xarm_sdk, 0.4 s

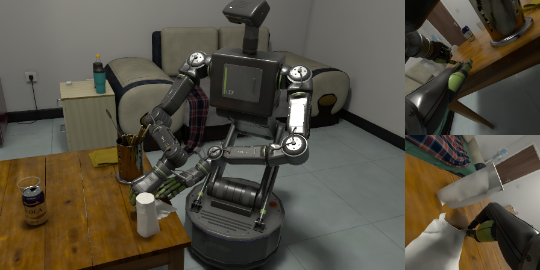R 631 -176 590, 11 -40 -91, 97 -17 19, 0, tips 13 38 126, 17 50 125, 7 45 63, -10 43 56, -22 41 51. L 456 -112 540, 26 -19 -95, -78 53 -32, 25, tips 55 -104 74, 26 -143 97, 4 -145 110, -18 -145 97, -40 -123 85. Camera 1427 360 1323, -84 -33 -43, -39 92 5
right.set_servo_cartesian([631.1, -176.3, 589.7, 168.2, 21.4, 75.6])
right.set_gripper_position(0)
right.move_thumb(13.4, 38.0, 125.6)
right.move_index(16.8, 50.2, 125.3)
right.move_middle(6.5, 44.9, 62.7)
right.move_ring(-10.1, 43.1, 55.9)
right.move_little(-21.8, 41.5, 51.1)
left.set_servo_cartesian([456.1, -112.1, 540.1, -161.2, -0.4, -124.5])
left.set_gripper_position(225)
left.move_thumb(55.1, -104.0, 73.9)
left.move_index(26.5, -143.4, 96.6)
left.move_middle(4.2, -145.5, 110.0)
left.move_ring(-18.0, -145.3, 97.4)
left.move_little(-39.9, -123.0, 84.9)

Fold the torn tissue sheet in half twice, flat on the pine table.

right.set_servo_cartesian([631.0, -176.3, 589.7, 168.2, 21.4, 75.5])
right.move_thumb(15.6, 53.3, 120.8)
right.move_index(18.6, 39.4, 121.5)
right.move_middle(6.5, 44.6, 63.3)
right.move_ring(-10.1, 42.8, 55.9)
right.move_little(-21.4, 41.5, 51.1)
left.set_servo_cartesian([480.4, -102.3, 546.5, -163.4, -0.6, -120.9])
left.set_gripper_position(256)
left.move_index(26.5, -143.3, 96.7)
left.move_middle(4.3, -153.3, 102.3)
left.move_little(-39.9, -123.0, 84.8)
